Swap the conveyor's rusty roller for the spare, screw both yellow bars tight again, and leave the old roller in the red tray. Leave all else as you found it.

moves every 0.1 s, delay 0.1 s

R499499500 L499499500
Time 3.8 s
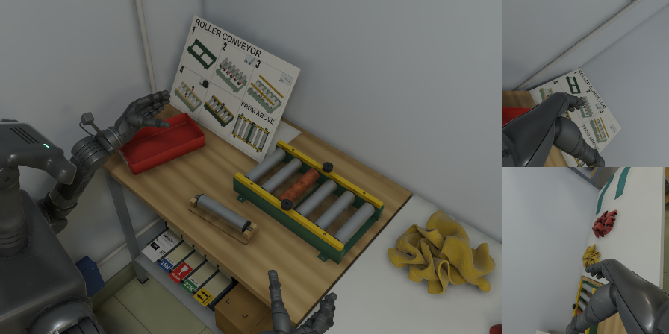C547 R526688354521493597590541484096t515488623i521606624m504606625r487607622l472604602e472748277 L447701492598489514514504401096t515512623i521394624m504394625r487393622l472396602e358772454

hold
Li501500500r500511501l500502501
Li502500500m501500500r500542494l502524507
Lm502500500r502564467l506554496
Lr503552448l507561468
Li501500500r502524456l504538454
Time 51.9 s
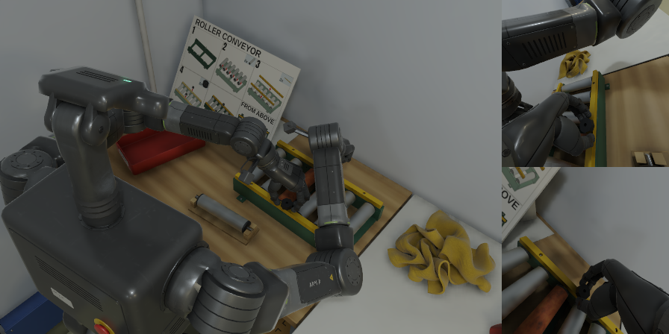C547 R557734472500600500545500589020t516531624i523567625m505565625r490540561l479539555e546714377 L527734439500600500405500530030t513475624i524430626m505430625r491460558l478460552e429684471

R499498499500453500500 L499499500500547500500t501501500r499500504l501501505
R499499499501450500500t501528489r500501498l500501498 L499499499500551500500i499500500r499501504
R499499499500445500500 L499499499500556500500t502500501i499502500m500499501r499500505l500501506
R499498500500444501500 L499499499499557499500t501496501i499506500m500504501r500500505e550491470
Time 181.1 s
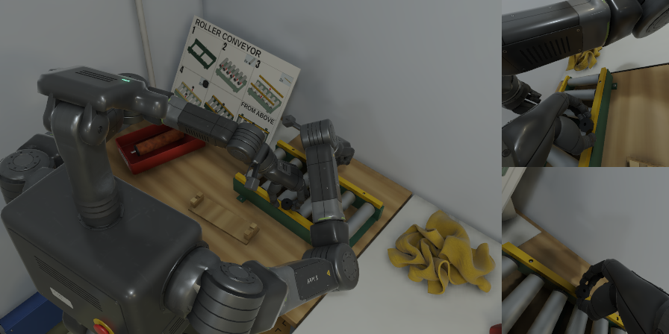C547 R557734472500600499573501568019t514531624i524567625m505563625r490542557l478541552e544713380 L526734439499600500400499496027t515474624i524433625m506431626r491460565l479461559e430677472

R499497501500529499500t501500500i499500500m500501500r500499500l500499501 L499498502500470499500t500498499i499501499m500503499
R499498501500501499500t500499500i499501500m500501500 L499498502501499500500t501489496i499506498m499509497r500500498l500500499
R500498500501475499500t501499500i499502500m499501500 L499499501501526500500t502478492i498511496m499514495r500500497l500500497
R500498500501457500500t501499500i500503500m500502500 L498499501501544501500t503472489i498515495m499515494l501500497e486486510
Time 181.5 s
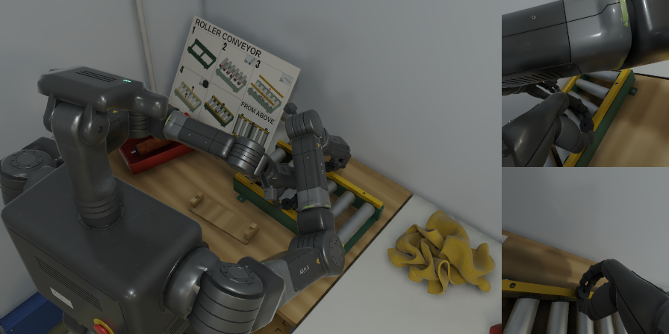C547 R557734472500600499589500546023t513528624i523568625m505564625r490541557l478541552e538712387 L526734439500600500405500469022t516470623i524434625m506432625r491459565l479461559e433686469

R500498499501453500500t501499500i500503500m500503500 L499499501500548500500t501474490r500500497
R500498499500454500500t500499499 L499498501500547500500t500474490i498515495m500515495r499500497l501499498
R500498499501456500500i500499500m500502500 L500498501499545499500l500500498
R500498500501455500500i500497500m500501500 L500498501499545499500r500500497l500500498
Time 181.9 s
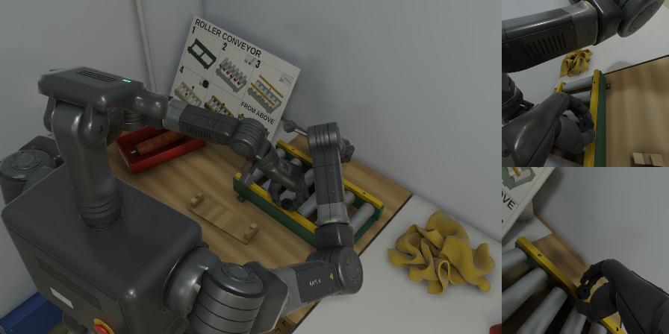C547 R557734472500600499548501588028t515527624i523571625m505567625r490541557l478541552e546714378 L526734439499600501404499527019t517468623i525435625m506432625r490460561l479460556e430682471

R500498499501455500500t500498500m501501500r500500503l501500502 L500498501499546499500l500500498
R500499499500453500500t500498501i500499500m501501500r500499504 L500498501499548499500r500499497l500499498
R500499499500447500500t500498501l501499505 L501498501500554500500
R500498500500444501500t500502501i500496500m501496500r500500507l500499506 L501499500499556500500e548497470
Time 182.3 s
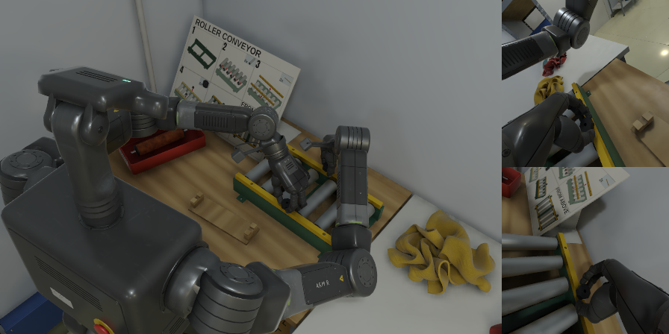C547 R557734472501600500490501599029t515525624i523569625m506569625r490540560l478540554e552710375 L526734440500600500436499577019t517469624i525436625m507433625r490459558l479460553e435685468

R500498500501446501500t500504500l500499505 L501499499499555500500t499474489m499514494r500499498l500499498e552484466
R499498501501450501500t500505500i500501500m500495500 L500498499499550499500t499475490i497513496
R498499499501462500500t500501500i500498500m500499500r500500501 L500498498500538499500t499487496i498506498m500506498r500500499l500500499
R498498498500479499500t501508498i500494499m500497499r500500499l501500499 L500498498500521499500t500501500i501500500m501500500r500501501l500501501
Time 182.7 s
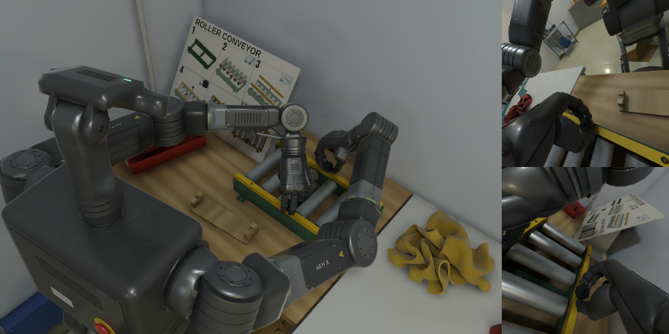C547 R557734473499600500429500571024t515528624i524569626m506565625r490540566l478539560e551698385 L527734440500600500499500600019t517469624i524436625m506433625r490458556l478459551e453681457

R499499498500504499500t502520493i499488497m500492496r500500497l501500497 L500498498500497500500i501499500m500499500
R499498498500527499500t504529489i498484495m500486494 L499498499500473500500t500501500i500498500m500498500r500500501e475503523
R499498498500543500500t504528489r500500497l501500497 L498499500500457500500t499501500i500498500m500497500
R498498498500553500500t505528489i497483495m499485494r500500497l500500497e503537467 L498499500500447500500t499501500i500497500m500497500
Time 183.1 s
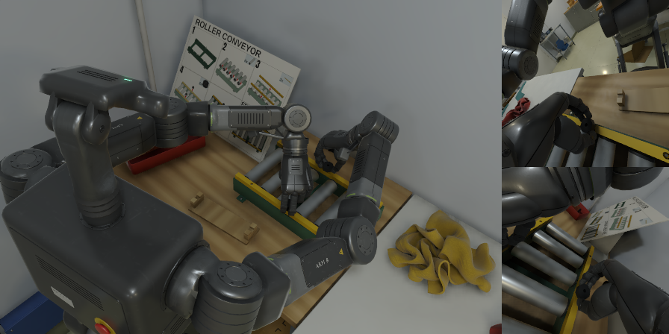C547 R557734472500600500436500577020t513531623i524567625m506565625r490540563l479539557e551698386 L527734440500600500489500599025t517472624i525433625m507431625r490459558l478460552e454681456

R498498499500558500500e494536475 L498499499500444499500m500498500e452497533
R498498499501555499500r500500497l500500498 L498498499500446499500m500501500e459485527
R498498499501549499500r500500497l500501498 L498498499500452499500i500501500m500501500
R499498499501545499500t506527490i498484495m500486494l500501498 L498498499500456500500t500502500i499500500r500500502l501500502
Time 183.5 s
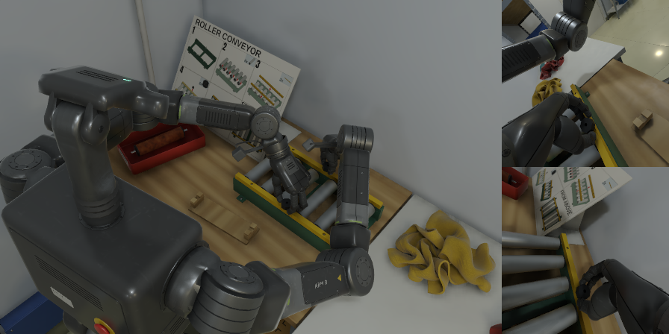C547 R557734472500600500500500600020t513531624i523567626m505564625r490540560l479539554e551710376 L527734440500600501428499569028t517473624i525431625m507430625r490459558l478460552e437680469

R499498499501543500500t506526490i498485495m500487494r500501498l500501498 L499499499499458500500t499502500l501501504
R499498500500542500500t506524491m500488495r500501498l500501498 L499499499499460499500t499502500e492487505
R498498500500541500500t505520493i498488496m500490496 L499499498500460499500t498500500i499500500m500501500r500501507l500501506e496507501
R498498500500545499500t504515495i499490497m500493497r499501499l500501499 L499499498500456500500t499496500i499504500m500505500e500532496
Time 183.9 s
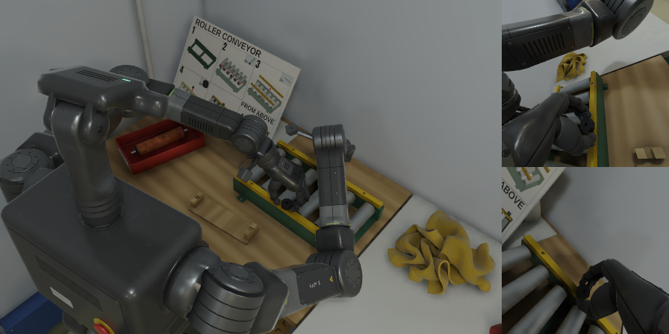C547 R557734472499600500553501585020t514530624i524566625m505564625r491541557l478541552e546714377 L526734439500600500403500523029t516475624i524431625m507430625r490459560l479461556e431672472

R498498500500551499500t504518494i499489497m500492497r499501499 L500498499500449500500l500500503e508546489
R498498500500545499500t502509498i499494499m500496499 L500499500500454499500t500496500i500504500m499500499
R499498500500527499500t500501500i499500500m500500501r501499500 L499499501501471499500t500501500i500499500m499502499
R499498500t500499500i499501500m500501500l500499500 Lt501490497i499505498m499508497r500500499l500500499
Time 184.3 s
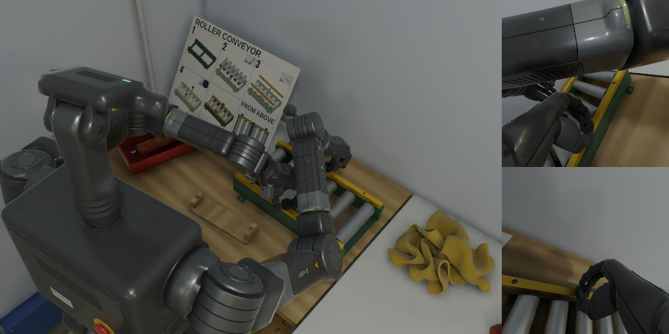C547 R557734472500600500591500542021t514529624i524567626m506564625r490542556l478542551e537714386 L527734439500600500406500466024t515472624i524434625m507431626r490460566l478461560e433684469

Rt500499500i500502500m500501500 Lt502479493i498510497m500513496r500500497l501500497
Rt500499500i500502500m500502499 Lt502478493i498512497m500512496
Rt500498500i500503500m500503500 Lt501481494i499510497r500500497l501499497
Rt501497500i500502500m500503500 Lr500500497l501499497
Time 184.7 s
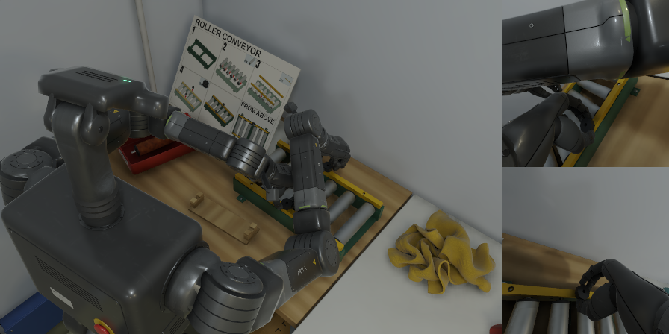C547 R557734472500600500592500539026t514527624i524570626m506567625r491541557l478541551e536714388 L527734439500600500408500461021t516470624i524434625m506433625r491460563l479461557e434685469

R499499500500497500500t501498500i500501500m500502500 L498499500500503500500i498510497
R499499500500481500500t501498500i500499500m500502500r499500503l500500501 L498499500500519500500t501479493i498511497m499512496r500500497l500500498
R500499499500463500500r499499504l501499505 L498499500500537501500t501480493i498510497m499511496r500500497l500500498e486488509
R500499498500453500500m501501500r499500507l501499504 L498499501500548501500t501478492i498512496m500513495l500500498
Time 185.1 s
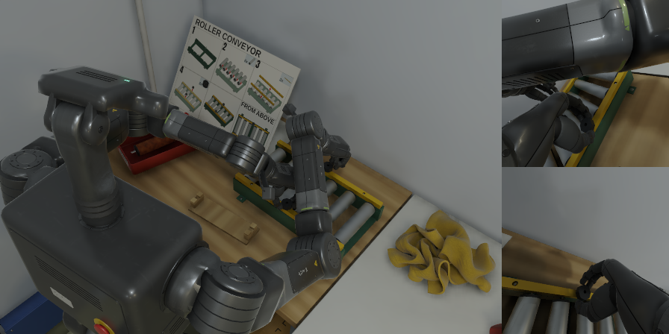C547 R557734472500600500586500551030t515525624i523570626m506569625r490540558l478541552e537714387 L526734439500600500403500475021t516470624i524434625m506433625r491460560l479460554e433685469

R500498498500453500500r500500505 L499499501499548500500t502475491i497514496m500514495r499499498l500499498
R500498499501454500500r500499503l501498503 L499499501499546499500t502474489m500515494
R500498500501455500500r500500502 L499499501499544499500r499499499l500499499
R500499500501455501500r500500502 L499499500500545499500t501474489m500514494r500499499l500499499
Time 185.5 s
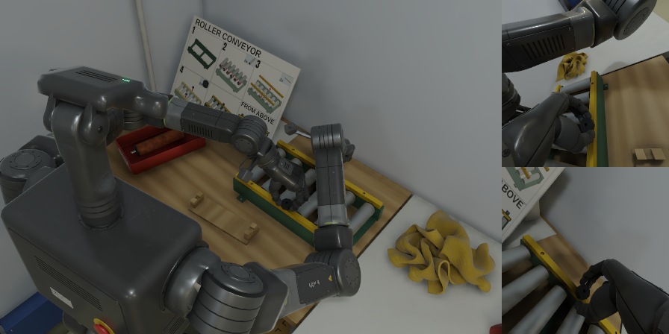C547 R557734472501600500541500591031t515524624i523570626m507570625r490540564l479539557e545715377 L526734440499600500406499534020t517469624i524434625m505434625r490459558l479459552e430681471

R500498500500455501500l500500501 L500499500500546500500
R500498499500450501500 L500499500500551500500
R500498499500445500500t500501500i500498500m500499500l500501502 L500499500500555500500t499475490i498515495r500499499
R500498500501445500500t500505500i500494500m500495500 L500499499499556500500e550491469
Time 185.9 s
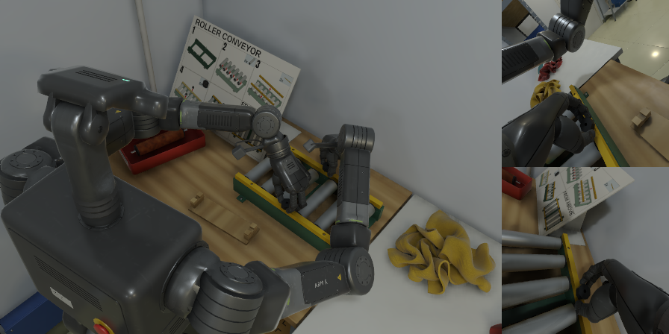C547 R557734472500600499480501598031t515524624i523570626m507570625r490540566l479538558e551710376 L526734440500600500444499583020t517469623i523434625m505434625r490459557l478458551e437685467

R499498500501448500500i500497500 L500499499500552500500e551482466
R499498500501455500500t500504500i500499499m500495500 L500499499500545500500t499481494i499510497m501510497r500499500
R499498499500470500500t500501500i500496499m500499500 L499498498500530499500t500494498i500503499m500503499r499500500
R499498498500491500500t501512497i499490498m500494498r500501499l500500498 L499499498501510500500t500501500i500499500m500499500r500501500
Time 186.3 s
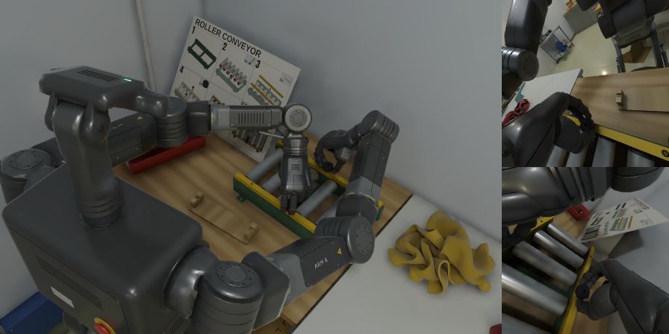C547 R558734473500600500425500567025t515528624i524569626m506566626r490540566l479539560e550698387 L527734440500600499504501600021t517470624i524435625m506434625r490458556l478458551e455681456

R498499498500516500500t502522492i498485496m499489495r500500497 L499499499501484500500t500501500i499498500m499498500r500501500
R499499498500536499500l501500497 L498499500501465500500t500501500i499497500m500498500e466504530
R499499498500549499500t504525490i498484495m499488494r500500497 L498499500500451500500t500501500i499497500m500497500
R498498498500556499500t505527489i498483494m500487494r500500497l501501497 L497499500500445500500i500498500m500499500
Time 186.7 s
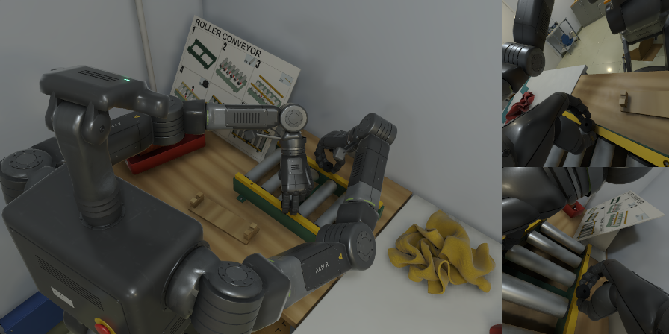C547 R557734472500600500443500582021t514530623i524567626m506565625r490540563l479539557e551700384 L527734440500600500482500598026t516473624i523432625m505432625r490459556l478458551e452681458

R498498498501556500500i497482494r500500497 L498499499500444499500i501500500e456492530
R498498499501551500500t505526490r500500497l500500498 L498498499500449499500t500502500i500501500r500500502l500501501e464479524
R498498499501546500500t506526490r500500497l500500498 L498498499500455499500t499502500m501500500r500501504
R498498499500544500500 L498499499500458500500i500499500l500502505
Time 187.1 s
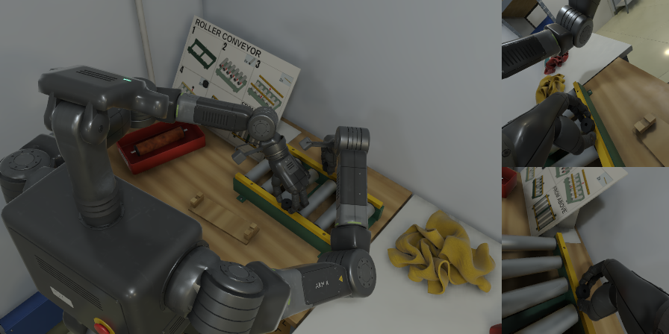C547 R557734472500600500507500600020t513531623i524566625m506564624r490540560l479539554e551710374 L527734440500600501423499564028t517474624i524431625m505431625r490459557l478459552e435678470

R498498500500542499500 L498499498500460500500t499501500i500499500m501499500r500501506l500500504
R498498500500540499500r500501498l500501498 L499498498499461500500t499501500l500501503e496495502
R498498500500540499500 L499499498499460499500t499498500i500503500m500503500r500500505l501501504e496520500
R498498500500546499500 L499500499500454499500t499496500i500504500m500504500l501501504e501544494
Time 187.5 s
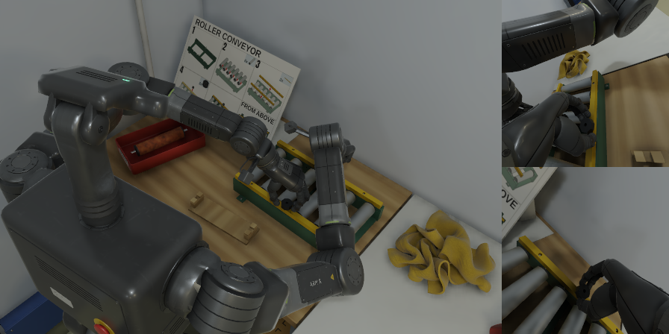C547 R557734472500600500557500582020t514531624i524566625m506564624r491540557l479540552e547713377 L526734439499600500402499518030t516475624i524430625m506430625r490460564l478460556e431670472

R498498500500551499500t505521492i498486496m499490496r499501500 L499499500501448499500i500504500m500499500e510544488
R499498500500539499500t502508498i499495499m500496499r499500500 L500498501500460499500t500497500i500499500
R499498500t500499500i500501500m500501500r500500501l500500501 L499498501500481500500t500497501m500499500
R500498500500489500500i500501500 L499499501501511500500t500497499i500503499m500503499
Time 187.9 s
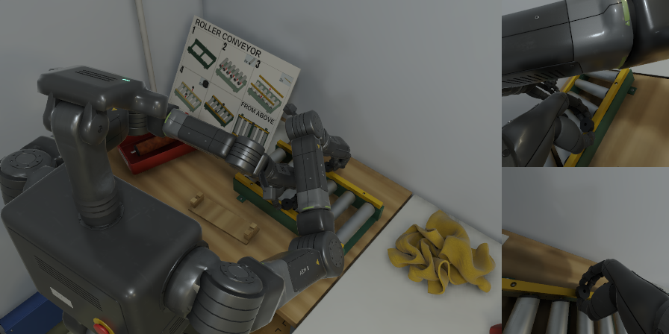C547 R557734472500600500591500541021t513529624i524567626m506564625r490541557l479541551e538713387 L526734439501600499407500464026t515472624i524432625m506430625r490460566l479461560e433684469

R500498500500465500500t500499500i500502500m500502500 L499500499501535501500t501487496i499508498m500508498r500500497l500500498e488488508
R500498499501452500500t500499500i500502500m500502500 L499500500500547500500t501483494i499511498m500510497l501500497
R499498499501452500500t500498500i500503500m500503500 L500499501500548500500t501481494i498511498m500510497r500500497
R500499499501455500500i500501500m500503500 L500498501499545499500t501479493i498512497m500511497r500500497l501499497
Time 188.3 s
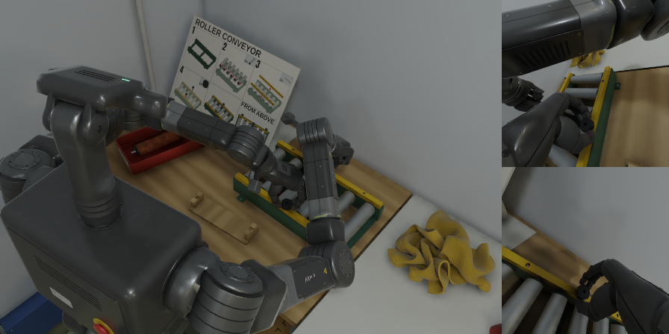C547 R557734472500600499561500579028t514526624i524570626m506568625r490541558l478541552e545714379 L526734439499600500401499512021t516470624i524434625m506433625r490460563l479461557e430680472

R500499499501455500500m500501500 L500498501500545499500t502476491i498513496m499512496r500500497
R500499499501455500500t500498500r500500502l500500502 L500499501499545499500t502473489i498514495m499513495r500500497l500500498
R500498499500455500500t501498500r500499504 L500499500500546500500r500500497l500500498
R501498500500451501500l501499505 L500499500500550500500t502471488i498515495m500514494l500500498
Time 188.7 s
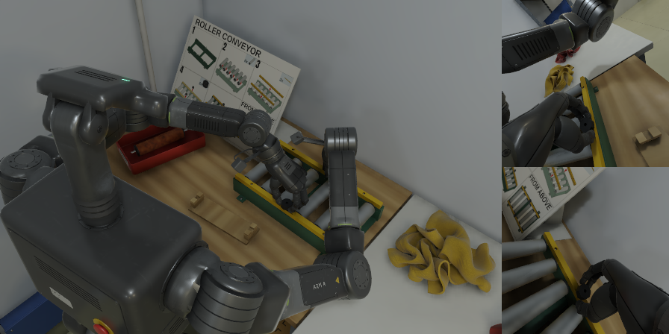C547 R557734472501600500514500599030t514525624i524570626m506569625r490541559l478541553e550712375 L526734440500600500419500559020t516470624i523435625m506434625r490460560l479460555e431682470

R501499500500446501500t501500501i500498500r500500506l501499506 L501498500500555500500t501472489m500514495r500499497l500499498
R500498500501445501500t501504501i500494500m500496501 L501498500499556500500
R499498500501447500500 L501498499500553500500e552490464
R499498500501453500500t500506499i500499499m500495500 L500498498500546500500t500478492i498511497m500510496l500500499
